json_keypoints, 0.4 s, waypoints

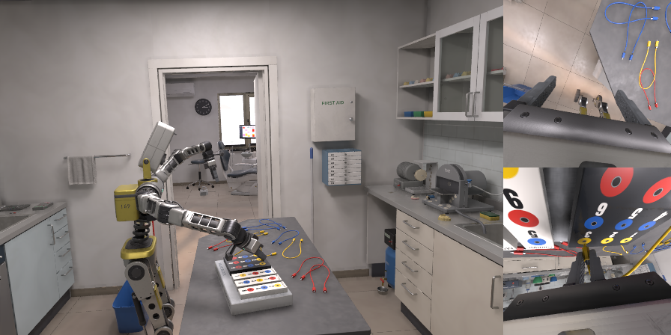R 534 -585 100, 61 35 -71, -50 87 0, 11. L 418 240 287, 24 0 -97, 8 -100 2, 110. Base. Camera 270 -1954 679, 17 97 -15, 98 -17 -4
{"right": {"points": [460.2, -627.8, 184.9, 541.5, -598.6, 100.2, 526.1, -571.8, 100.3]}, "left": {"points": [389.6, 240.1, 403.5, 423.8, 175.3, 288.4, 413.1, 304.8, 285.7]}, "base": [0.0, 0.0, 0.000]}

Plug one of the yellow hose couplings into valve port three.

{"right": {"points": [460.7, -626.8, 177.1, 539.6, -596.1, 91.0, 526.6, -573.6, 91.1]}, "left": {"points": [389.4, 240.3, 403.5, 423.6, 175.5, 288.4, 412.9, 305.0, 285.7]}, "base": [0.1, 0.0, 0.000]}
